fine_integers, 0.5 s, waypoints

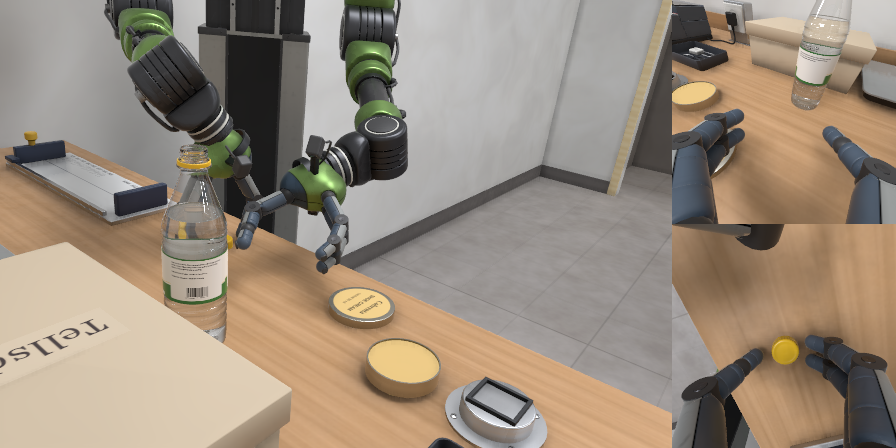R 503 -17 19, 10 4 -99, 54 -84 2, 45, tips 0 -32 145, 12 31 146, -12 31 146. L 636 69 63, 85 -34 -41, -36 -93 1, 86, tips 0 52 145, 12 -51 146, -12 -51 146. Camera 1259 49 359, -92 12 -38, 9 99 8
50259,-1737,1905,-30012,-8841,-1667,4530,0,-3159,14541,1152,3081,14613,-1152,3081,14613,63606,6942,6320,24320,-4493,15696,8604,0,5208,14537,1151,-5107,14616,-1151,-5106,14616

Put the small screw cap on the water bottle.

50288,-1739,1735,-30006,-8844,-1672,3636,0,-2713,14541,1152,2731,14613,-1151,2731,14613,63638,6951,6306,24317,-4487,15688,8681,0,5253,14520,1152,-5145,14614,-1151,-5144,14614
